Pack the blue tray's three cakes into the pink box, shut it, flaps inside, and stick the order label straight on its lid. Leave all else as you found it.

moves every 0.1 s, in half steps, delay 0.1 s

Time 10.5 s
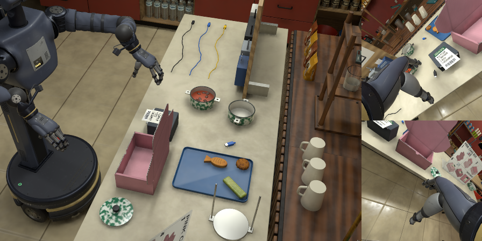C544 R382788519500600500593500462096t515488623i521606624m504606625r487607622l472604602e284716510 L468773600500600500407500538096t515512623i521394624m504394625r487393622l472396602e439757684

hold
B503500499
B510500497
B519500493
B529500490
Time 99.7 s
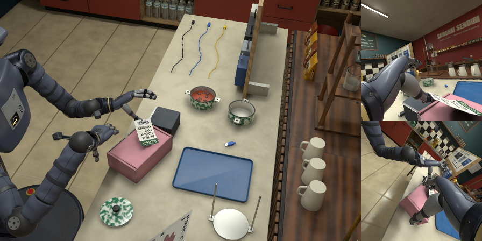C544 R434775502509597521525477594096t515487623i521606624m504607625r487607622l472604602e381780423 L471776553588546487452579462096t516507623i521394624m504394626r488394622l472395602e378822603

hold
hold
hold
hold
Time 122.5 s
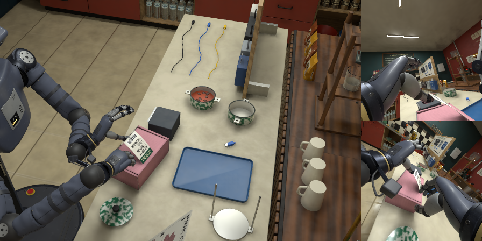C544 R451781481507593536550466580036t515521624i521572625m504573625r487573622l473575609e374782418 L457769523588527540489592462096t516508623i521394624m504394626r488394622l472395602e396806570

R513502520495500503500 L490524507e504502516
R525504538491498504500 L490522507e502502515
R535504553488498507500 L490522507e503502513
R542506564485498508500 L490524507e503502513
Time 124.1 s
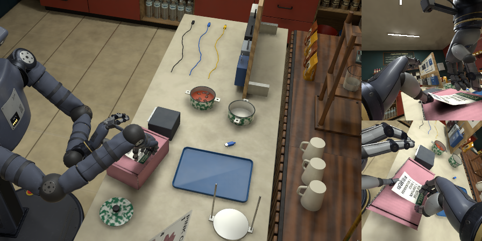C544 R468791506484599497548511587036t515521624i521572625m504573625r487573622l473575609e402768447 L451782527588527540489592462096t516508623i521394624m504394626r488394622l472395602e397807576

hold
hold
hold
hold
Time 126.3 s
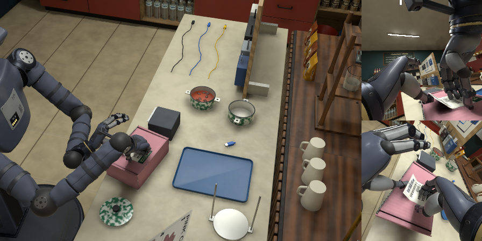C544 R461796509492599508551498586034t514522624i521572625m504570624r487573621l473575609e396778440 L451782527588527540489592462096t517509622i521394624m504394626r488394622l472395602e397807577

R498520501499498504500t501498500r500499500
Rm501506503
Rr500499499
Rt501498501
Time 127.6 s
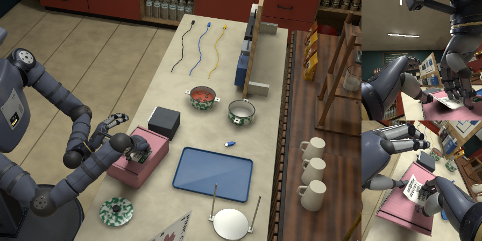C544 R461796509492599508551497586035t515522624i521572625m504571625r487573621l473575609e396778440 L451782527588527540489592462096t515508622i521394624m504394626r488394622l472395602e397807576

Rm500510504 Lt500504501
hold
hold
Lt501500500
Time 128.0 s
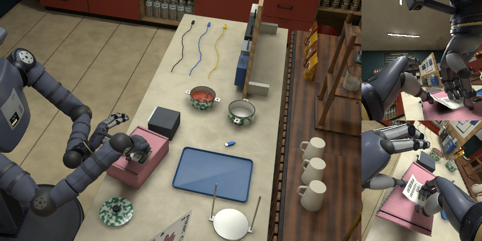C544 R461796509492599508550497586035t515522625i521572625m504571625r487573621l473575609e396778440 L451782527588527540489592462096t514512623i521394624m504394626r488394622l472395602e397807576

Rt501495500m500510503 L502502501
Rm500511503 L497502503
L494502507
L489502509
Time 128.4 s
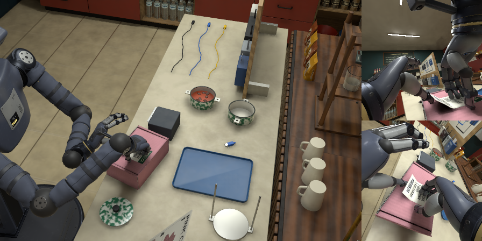C544 R461796509492599509551496586037t515520624i521572625m504571625r487573621l473575609e395778440 L450782527588527540489592462096t515512623i521394624m504394626r488394622l472395602e397808577

Rt501497501 L487502511e487514509
Rm500511504 L484502512e483516508
L482502512e485514508
Rt500497501m500511504 L480500513e487514511
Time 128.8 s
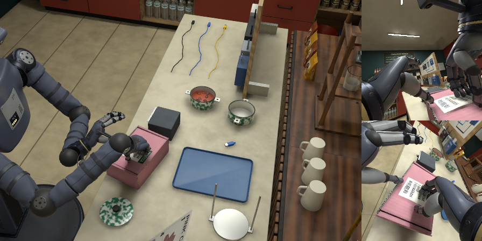C544 R461796509492599509551497586037t516520625i521572625m504572625r487573621l473575609e395778440 L446782529588527540489592462096t515512623i521394624m504394626r488394622l472395602e394810579

Rt500498500 L480500513e485516510
Rm500512503 L479500515e479520509
L482500514e473524507
L490500507
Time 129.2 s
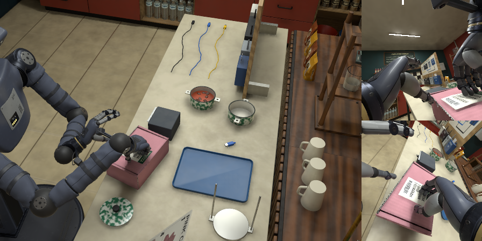C544 R461796509492599509551496586037t515520624i521572625m504572625r487573621l473575609e395778440 L441782532588527540489592462096t515512623i521394624m504394626r488394622l472395602e391814581

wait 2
L504502501
hold
Rt500499500
L505502504
hold
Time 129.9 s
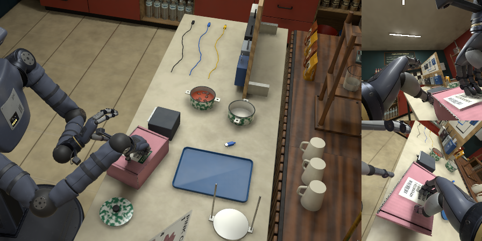C544 R461796509492599509551496586037t515521624i521572625m504572625r487573621l473575609e395778440 L440782533588527540489592462096t515512623i521394624m504394626r488394622l472395602e388815581

Rt500499501
Rm500512504
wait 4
Rt499499500
hold
hold
Rm500511503
Rt499499499
hold
hold
hold
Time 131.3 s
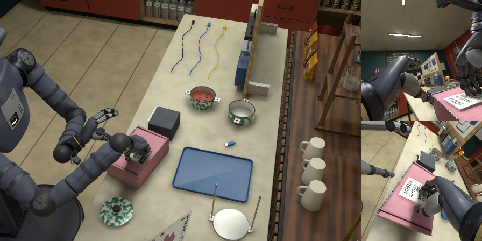C544 R461796509492599509551496586037t515521624i521572625m504572625r487573621l473575609e395778440 L440782533588527540489592462096t515512623i521394624m504394626r488394622l472395602e388815581

hold
hold
hold
Rt500500501
hold
Rt500501501
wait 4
Rt501500500
Rm501510504
hold
hold
Rt500500499
hold
Rm500510503 L504502501
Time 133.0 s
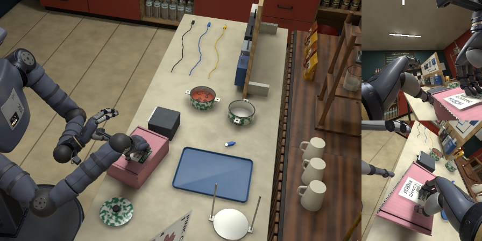C544 R461796509492599509551496586036t515521625i521572625m504573626r487573621l473575609e395778440 L440782533588527540489592462096t515512623i521394624m504394626r488394622l472395602e388815581

R496508507492498508500 L505500518501506502500e488512522
R490490512484494512500 L509498544503512505500e475522551
R475486524484494512500m500509503 L522494569507526510500e463528589
R455488535487498509500m500504501 L539488584512540516500e470512629
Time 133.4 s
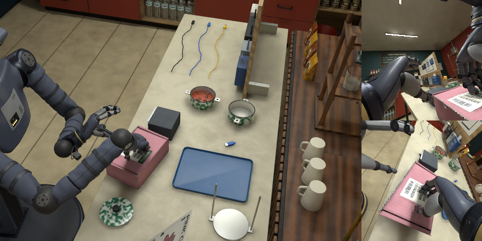C544 R459795510487599502549504587040t515521624i521572625m504581628r487573621l473575609e397776441 L442782539589529534483592464096t515512623i521394624m504394626r488394622l472395602e386818587

R445494533488498507500t500500501m500493498 L545484585514548516500e489480659
R451498528490498506500m500491497 L545480583514550516500e495450675
R467510520m500492497 L545480585516550517500e489422682
R485522510 L544480587516550519500e476392684
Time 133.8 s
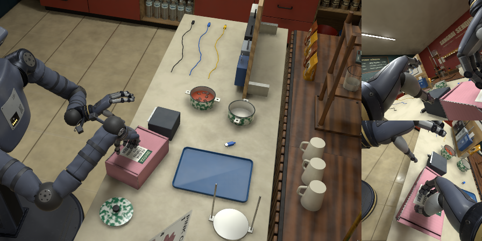C544 R448794516483598494547513587038t515521625i521572625m504575626r487573621l473575609e399774443 L452778557592540505462591485096t515512623i521394624m504394626r488394622l472395602e382815619

R495518503499500502500 L532476586514550518500e454372672
R499510498 L516472583514548518500e428370648
R508508492 L499472572512542516500e421382613
R521508485 L486472556509534513500e429388582
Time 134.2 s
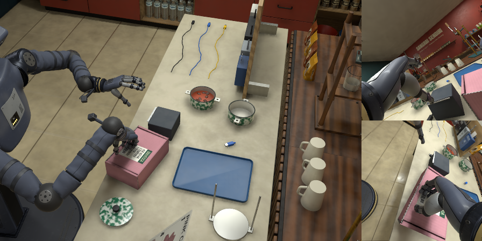C544 R448796517483598494547513587036t515521625i521572625m504572624r487573621l473575609e398776443 L458774574582553478449585512096t515512623i521394624m504394626r488394622l472395602e372789656

R531508479m499502502r500501501 L488480534504520507500
R533508478
R535508479 L504502501
R535508479m499504502
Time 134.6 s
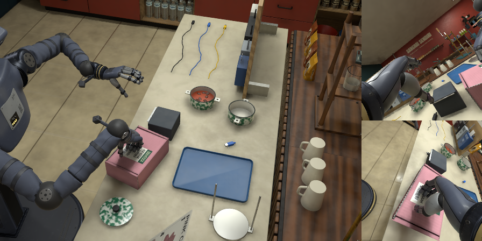C544 R453796514483598494547513587035t515521625i521572625m504570624r488572621l473575609e399774444 L455770580576557470447582521096t515512623i521394624m504394626r488394622l472395602e362773667

R535508479m499505502
R533510480
R523510484m499506502
hold
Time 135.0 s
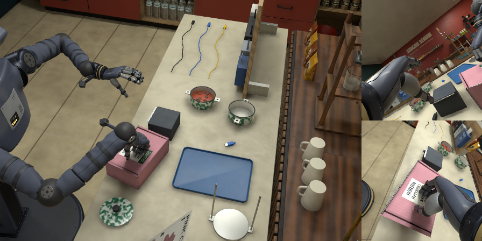C544 R459795511483598494547513587035t515521625i521572625m504570625r488572621l473575609e400773446 L455770580577557470447582521096t515512623i521394624m504394626r488394622l472395602e362773667

Rm499506503
Rr499502500
Rm500507503
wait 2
Rm499508503
Rr501500500 L501502498
Rm499509503
Rr500499500 L502500499
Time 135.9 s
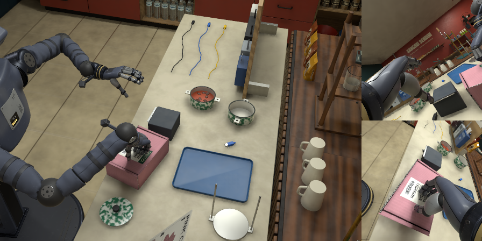C544 R460795510483598494547513587036t515521625i521572625m504571625r487574622l473575609e401772446 L455770580577557470447582521096t515512623i521394624m504394626r488394622l472395602e362773667

R505512497r500499500
Rm499509502
Rm498510503
hold
Rm498510503
Rm499511503
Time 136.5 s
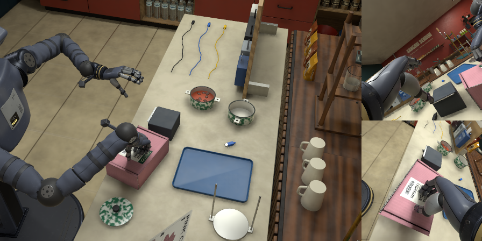C544 R460795510483598494547513587036t515521625i521572625m504571625r488573621l473575609e401772446 L455770579577557470447582521096t515512623i521394624m504394626r488394622l472395602e362773667

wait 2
Rm499511503
Rt500499500i500501500m499512503r500501500l500501500
R503496497t500491500i500509500m499522502r500509500l500509500
R503474497t500482500i500518500m499529501r500518500l500517499
R493456490499496502500t500476500i500524500m499535497r500522500l500521496
R476444475500490500500t500475498i500524499m500522497r500525500l500517494 L500500500
